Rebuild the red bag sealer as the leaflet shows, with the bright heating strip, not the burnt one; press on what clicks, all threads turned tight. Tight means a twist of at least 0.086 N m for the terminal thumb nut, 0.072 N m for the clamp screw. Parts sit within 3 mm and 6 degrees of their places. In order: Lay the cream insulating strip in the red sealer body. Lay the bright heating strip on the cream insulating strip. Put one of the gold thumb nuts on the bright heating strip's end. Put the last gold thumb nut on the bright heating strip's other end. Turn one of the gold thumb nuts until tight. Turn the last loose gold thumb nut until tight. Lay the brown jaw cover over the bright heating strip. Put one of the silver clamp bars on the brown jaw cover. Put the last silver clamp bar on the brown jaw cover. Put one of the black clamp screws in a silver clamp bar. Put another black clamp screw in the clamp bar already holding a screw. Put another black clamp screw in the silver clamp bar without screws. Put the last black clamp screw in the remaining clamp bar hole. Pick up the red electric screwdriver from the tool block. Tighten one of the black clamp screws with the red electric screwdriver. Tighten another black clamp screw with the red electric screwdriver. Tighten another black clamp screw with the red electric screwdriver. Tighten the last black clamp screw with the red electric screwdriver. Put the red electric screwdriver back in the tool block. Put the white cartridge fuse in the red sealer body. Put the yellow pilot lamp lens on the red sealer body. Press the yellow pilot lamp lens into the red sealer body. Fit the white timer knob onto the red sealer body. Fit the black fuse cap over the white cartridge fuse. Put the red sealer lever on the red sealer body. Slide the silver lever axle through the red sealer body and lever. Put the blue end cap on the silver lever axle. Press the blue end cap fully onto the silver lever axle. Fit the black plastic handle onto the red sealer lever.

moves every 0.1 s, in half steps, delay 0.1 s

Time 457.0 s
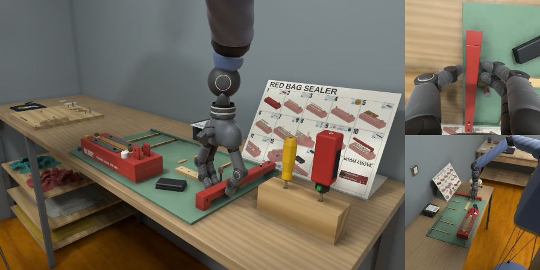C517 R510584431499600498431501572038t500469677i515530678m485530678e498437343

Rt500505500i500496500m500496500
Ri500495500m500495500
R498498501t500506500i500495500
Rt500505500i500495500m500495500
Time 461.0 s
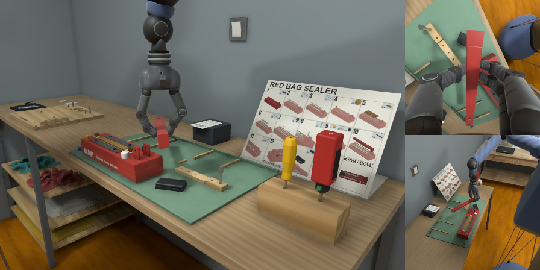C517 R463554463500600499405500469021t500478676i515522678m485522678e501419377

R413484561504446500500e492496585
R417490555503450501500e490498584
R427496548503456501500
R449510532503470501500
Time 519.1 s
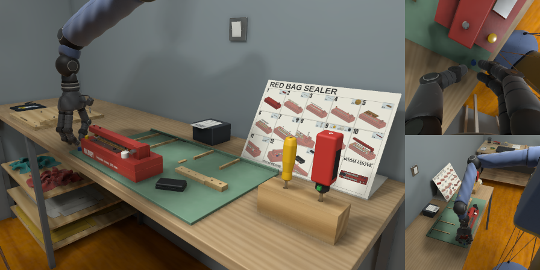C517 R383582522500600501464501407020t500478677i515520678m485521678e462457460

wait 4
R495514498
R491528495500502500500
R494528496
R497520497
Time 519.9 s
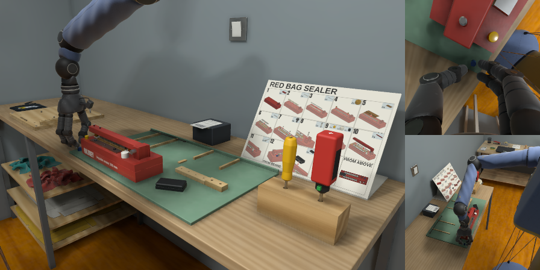C517 R382586522500600501463501407020t500478677i515520678m485521678e461460460

R497514499
R498512501
hold
hold
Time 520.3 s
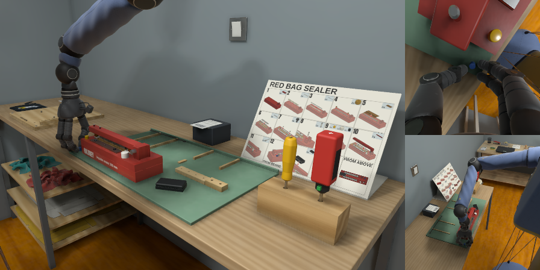C517 R382588522500600501463501407020t500478677i515521678m485521678e461461460

R498502501
R498498501t500504500i500496500m500497500
Rt500505500i500495500m500496500
Rt500505500
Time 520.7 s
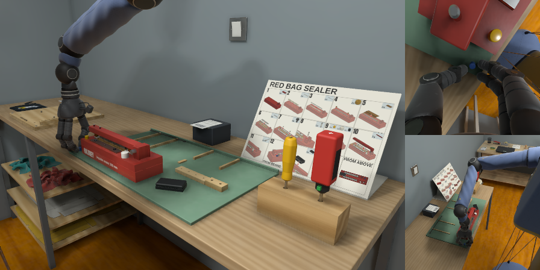C517 R383588522500600501463501407018t500479677i515520678m485520678e461461460

Rt500505500i500494500m500496500
Rt500505500i500494500m500496500
Rt500505500i500494500m500496500
Rt500501500i500498500m500496501
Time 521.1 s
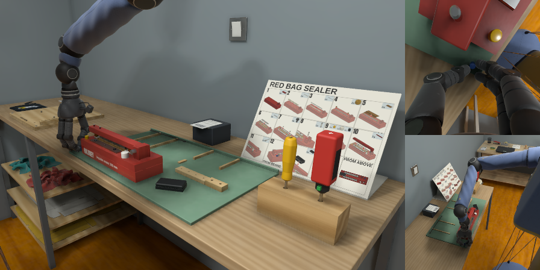C517 R382588522500600501463501407007t500485677i515515679m485515678e461461460

Ri500499499m500496500
Rm500495500
Rt500502499i500498499m500497499
Rt500504499i500495499
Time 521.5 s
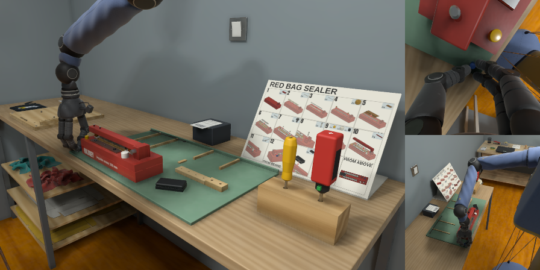C517 R383588522500600501463501407005t500485677i515515678m485510678e461461460

hold
hold
Ri500496499
hold
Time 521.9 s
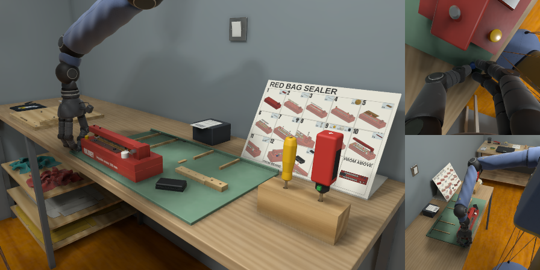C517 R382588522500600501463501407003t500486677i515514679m485509677e461461460

hold
R497492499
R497484499
R498480501
R498476501
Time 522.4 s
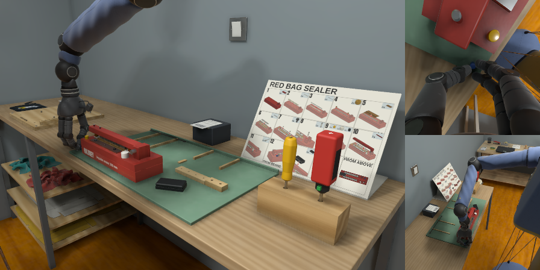C517 R383585522500600501463501407003t500486677i515515679m485509677e461460460

R497462499
R497446499
R498428501
R503412501499504498500e514434507
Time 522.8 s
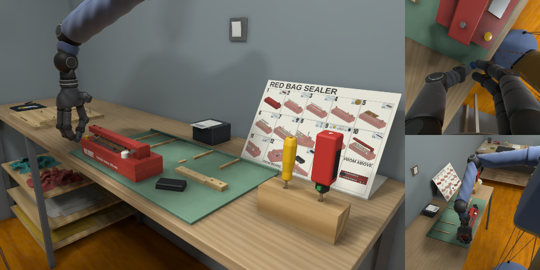C517 R383574522500600501463501407003t500486677i515515679m485509677e463453460

R515408495498524501500e520406504
R533412491498546501500e530402489
R561436484498558501500e539410469
R582462478498562501500e549438447
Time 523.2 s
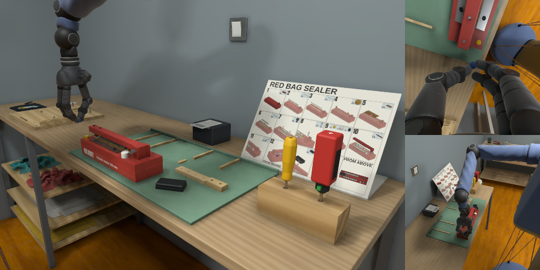C517 R390557520500600501438501422003t500486677i515515679m485509677e470433458

R596482474498562501500
R600494473498562501500
R598500473498562501500
R596500474499562498500
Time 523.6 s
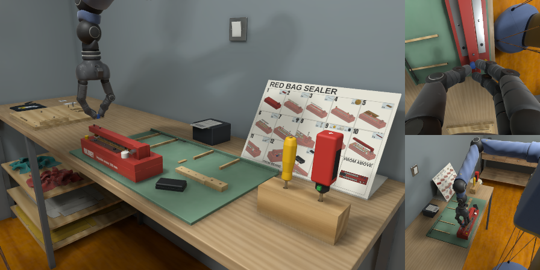C517 R415555514499600501406500465003t500486677i515515679m485509677e481431441

R596498474499562498500
R594498475499562498500e535506427
R596500474499564498500e531506429
R594506475499562498500e528510430
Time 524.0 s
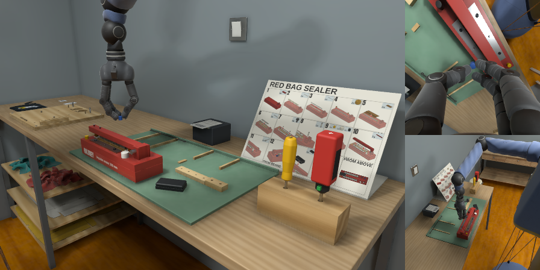C517 R434555509500600500400500506003t500486677i515515679m485509677e489432425

R586524477500560500500e522520437
R576546479499562498500
R550572484499562498500
R524586494499560498500
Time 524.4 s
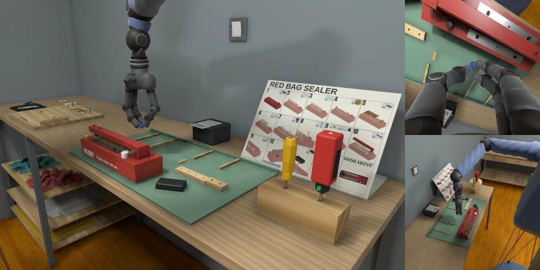C517 R450565504500600500414500550003t500486677i515515679m485509677e493440414

R505586498499554498500
R497576499501546497500
R496560500501532497500
R496542500501516497500e492530501
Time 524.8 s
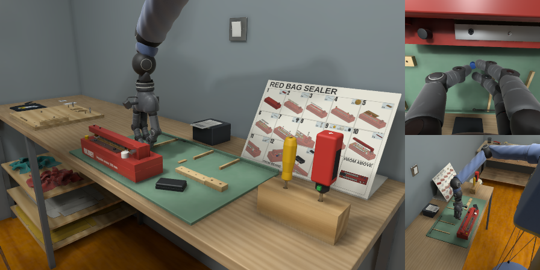C517 R452582504500600499436501577003t500486677i515515679m485509677e490454413

R496522502502506499500e496512502
R496504502e499504498
hold
hold
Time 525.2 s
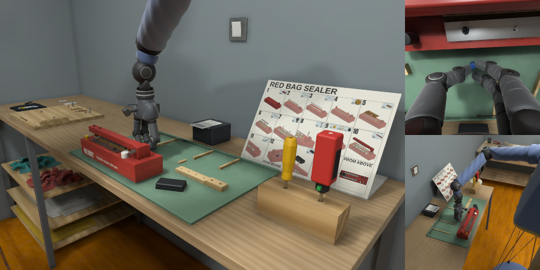C517 R452585504500600500438500579003t500486677i515515679m485509677e490455413

Rt500502499i500495498
hold
hold
R498504501
R498510501
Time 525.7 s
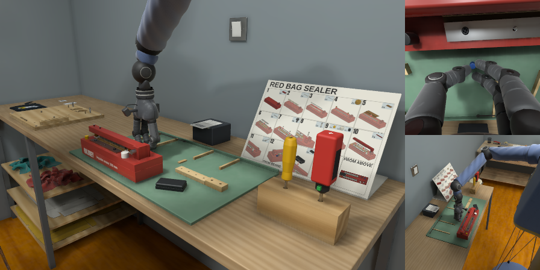C517 R452585504500600500438500578003t500486677i515514679m485509677e490456413

R496512500499500498500
R496510500
hold
hold
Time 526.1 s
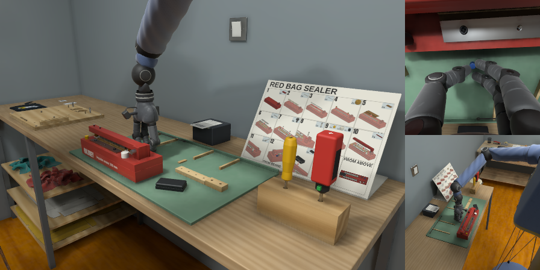C517 R451588504501600499438501579003t500486677i515514678m485509677e489457414

hold
R498500501
R498502501
hold
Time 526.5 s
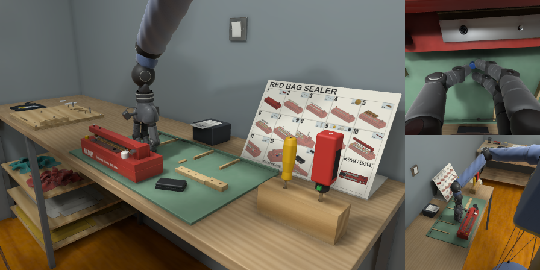C517 R451588504501600499438501578003t500486677i515514678m485509677e489457414

hold
Rt500501500i500498500
Rt500501500i500500501
Rt500498500i500502500m500502500
Rt500497500i500503500m500503500
Rt500495500i500505500m500505500
Rt500493500i500507500m500508500
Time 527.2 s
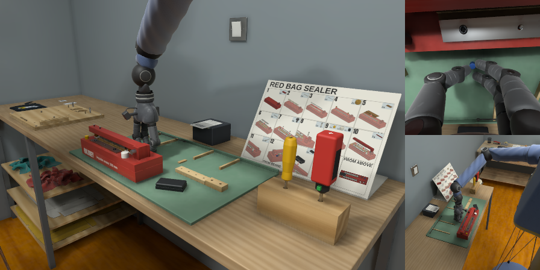C517 R451588504501600499438501578006t500485676i515515678m485512677e489457414

Rt500492500i500507500
Rt500493501i500507501m500505501
Rt500494501i500506501m500504501
Rt500496501i500504501m500503501
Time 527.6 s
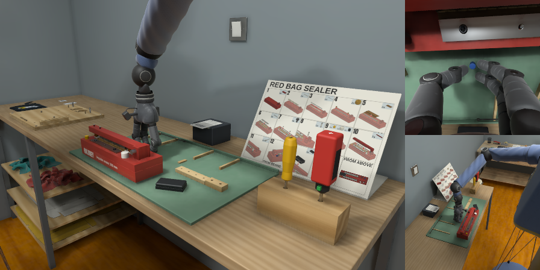C517 R452588504501600500438501578018t500478676i515520677m485517677e489457414

Rt500501500i500499500m500499500
Rt500503500m500499500
R497496499
R497492499
R498482501t500500501i500500501m500502501
R496468502
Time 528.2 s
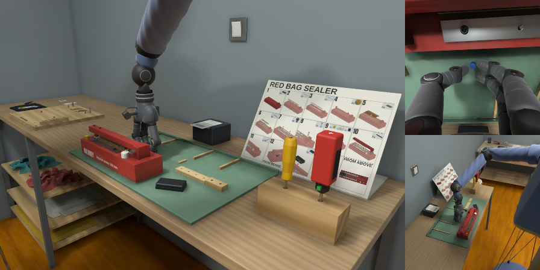C517 R452587504501600499438501578015t500480676i515519678m485517678e489456414

R496470502t500499500
R498484501
Rm500501500
hold
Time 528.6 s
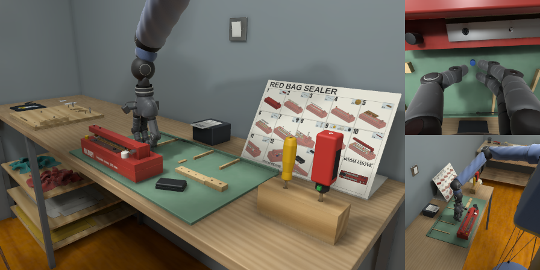C517 R452583504501600500438501579017t500479676i515520678m485519678e490454413

hold
hold
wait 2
R501492493507514530500
R506486489513530562500
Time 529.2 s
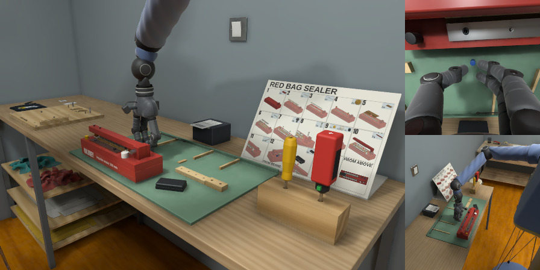C517 R451582504493600501441495581018t500479676i515520678m485519678e491456408

R516484482513536578500
R514484483511534583500e500558399
R513488485507532584500e490560434
R511492486503530584500e480570470
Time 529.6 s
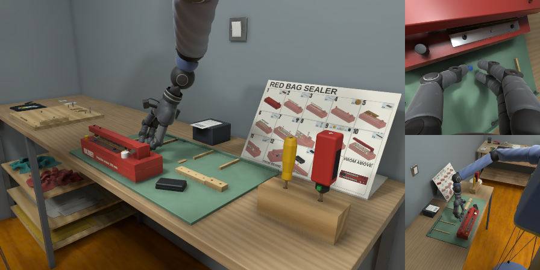C517 R453579500440579515476464590018t500479676i515520678m485519678e492467387

R507506490499522571500
R502522495499514551500
R499520498498508529500
R499510498499504513500
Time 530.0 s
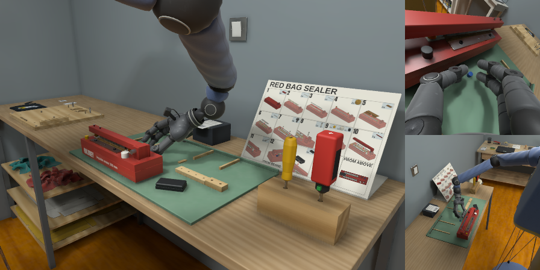C517 R454582499417551523502461592018t500479676i515520678m485519678e487478389

hold
hold
hold
hold
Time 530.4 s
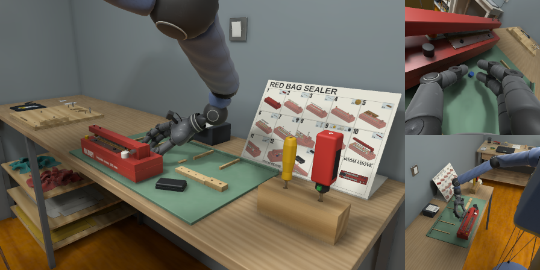C517 R454582499416550524503461592018t500479676i515520678m485519678e487479390

hold
R491504504
R485512507
R481518511
R480520514499500498500
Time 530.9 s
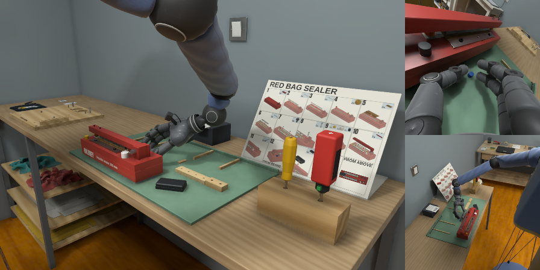C517 R452584500416550523503461592018t500479676i515520678m485519678e486481392

R486516508
R495510502
R498504501
hold
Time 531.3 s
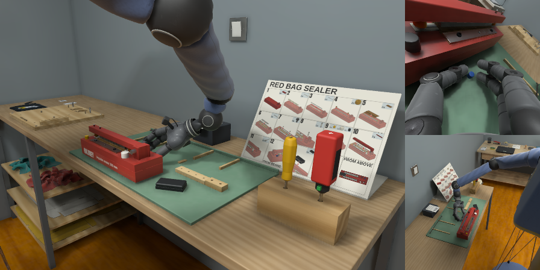C517 R450587501417550523502461592017t500480676i515520678m485519678e485482393

hold
R498500501
Rt500499501
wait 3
Rt500503501i500495500m500495500
Rt500505501i500494500
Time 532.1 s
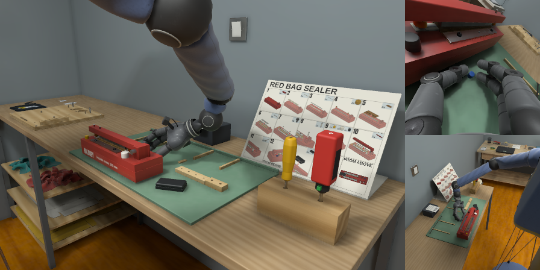C517 R451587501416550523503462592017t500480676i515519678m485519678e485482394

Rt500505500m500494500
Rt500507500i500494500m500494500
Rt500506500i500494500m500494500
R496496500t500501500i500494500m500499500
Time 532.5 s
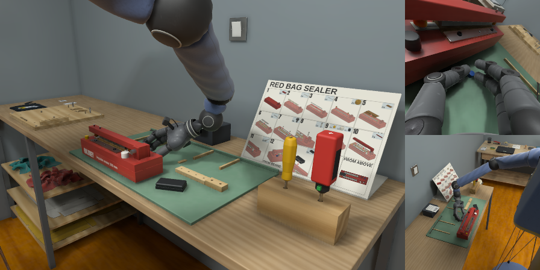C517 R451588501417550523502462592005t500485677i515513679m485514679e485482394

Rt500503498i500499499m500497498
Rt500505497i500499498m500495497
Rt500505498i500500499m500495498
hold
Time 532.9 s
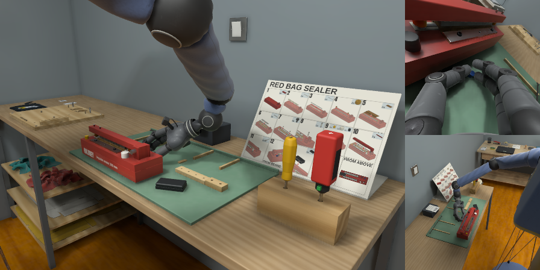C517 R450587501417550523502461592002t500486677i515509677m485514679e485482393

hold
R498490501m500494498
R497482499
R497478499
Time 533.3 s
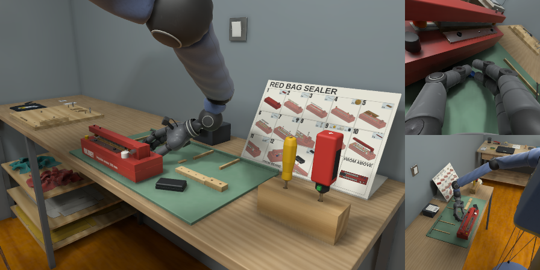C517 R451586501417550523503461592002t500487677i515509677m485514679e485482392

R496478500
R496464500502498499500
R497452499507494497500
R501456497528476485500
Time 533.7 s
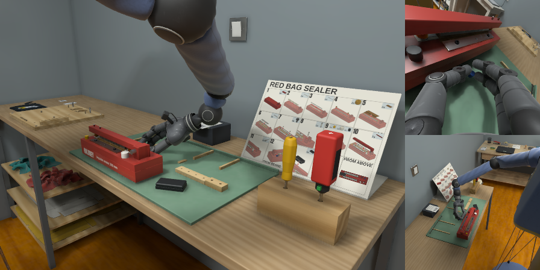C517 R451580501417551523501460592002t500487677i515509677m485514679e487479389

R503470492549458473500
R505476491559448469500
R506482489559444469500e524426524
R508482488558440472500e520426530
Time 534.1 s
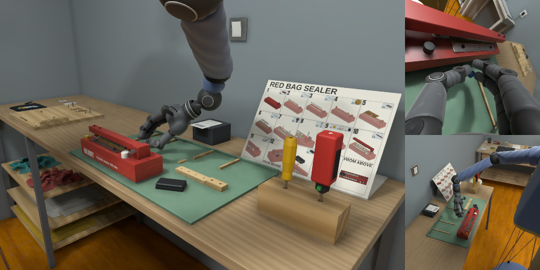C517 R452574499421559517466434566002t500487677i515509677m485514679e492465390

R509484485555440475500e516432530
R506486484553438476500
R507486486553436476500i500499500m500493498
R509488485550434480500
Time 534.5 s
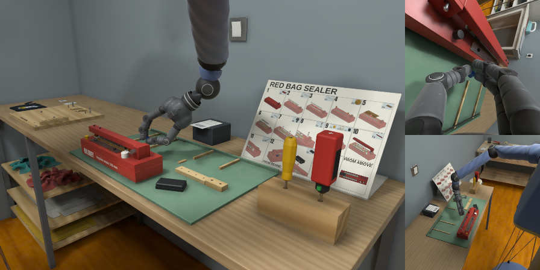C517 R454572496427568508433426511002t500487677i515509677m485514679e496451395

R510488482549432482500
R509488485547430483500
R509488485546428486500
R509490485545426488500
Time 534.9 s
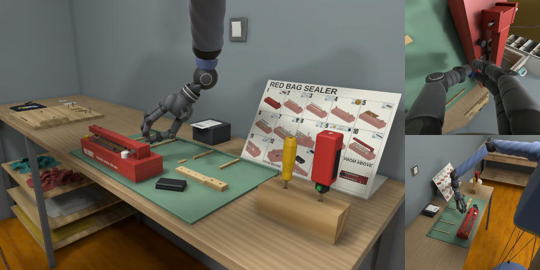C517 R457570492434575499435442451002t500487677i515508677m485514679e496436403

R509490485543426489500e492430554
R508490483541426493500
R508490483538424496500
R508492483536424497500
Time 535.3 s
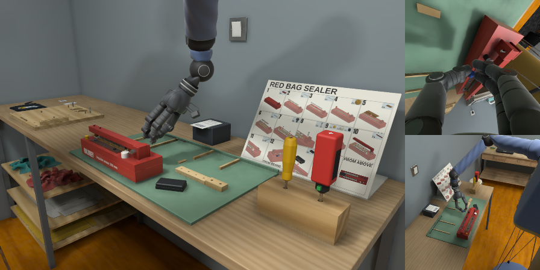C517 R460569488442581489473468409002t500487677i515508677m485514679e494422414

R509490485534426498500e481452550
R509492485531426501500e485468544
R506492484530424504500e485486535
R506494484527422506500e481482546
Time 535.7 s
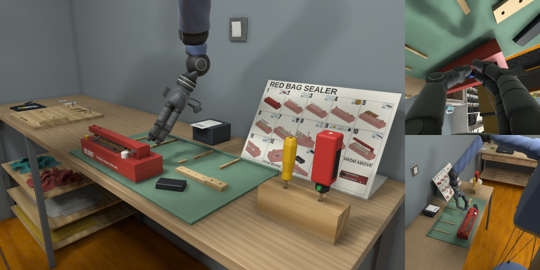C517 R462568484451585480528494404002t500487677i515508677m485514679e491413422

R506496484525422506500e482484543
R506496484524422509500e480488542
R506498484521424512500e483500536
R500508485517434512500e491520524
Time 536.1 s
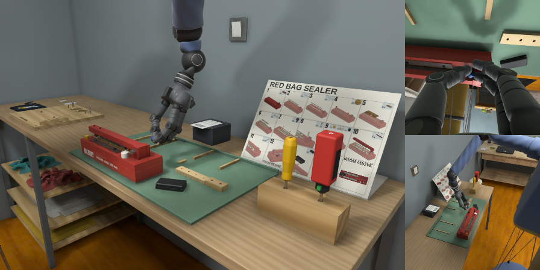C517 R465567481460587470576513437002t500487677i515508677m485514679e487410430

R494518487512452508500e495532513
R492518493506474504500e499532507
R495506498501490502500
hold
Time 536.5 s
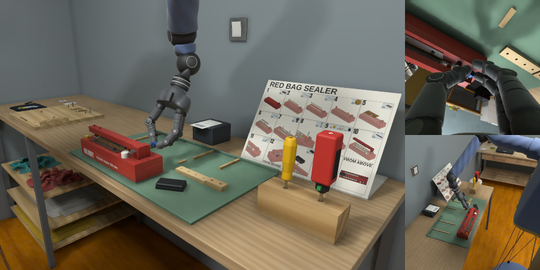C517 R464571478465587465590522464002t500487677i515508677m485514679e487414430

Rt500503499i500501500m500494498
hold
hold
hold
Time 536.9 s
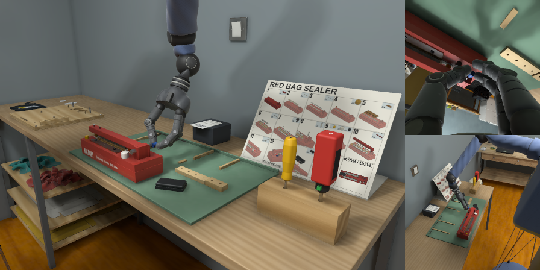C517 R464571478465587465591522464002t500486677i515509677m485514679e487414431

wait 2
R491500495500496500500e498514501
R487502491500494500500e502520495
R487502491e504522494
R490498493e506516493
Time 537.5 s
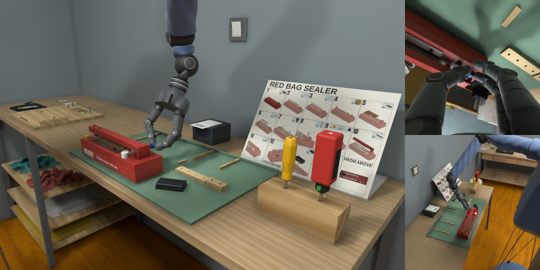C517 R463571477466587464591522466003t500486677i515509677m485514679e488417429

Re500512496
hold
hold
R498494501498500501500
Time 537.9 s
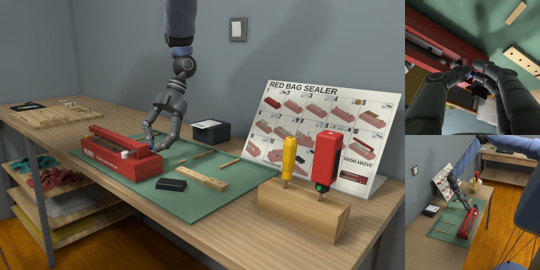C517 R462571476466587464592522466003t500486677i515509677m485514679e489417428

hold
hold
hold
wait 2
R496496500e500514496
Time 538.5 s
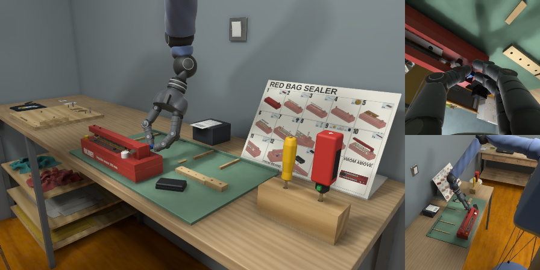C517 R462571476466586463591522466003t500486677i515509677m485514679e488418429

R493496499500498500500e505520491
R494498496e507520490
R494498496e505518491
R495496498e501512497
